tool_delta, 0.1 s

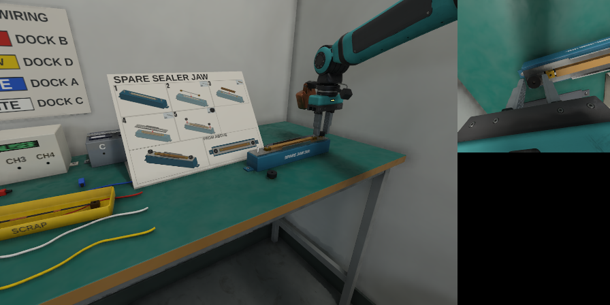R 316 206 707, 0 100 0, -90 0 -43, 34. Camera 278, 0 37 93, 100 1 0

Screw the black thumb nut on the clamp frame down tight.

R500500499500500425500
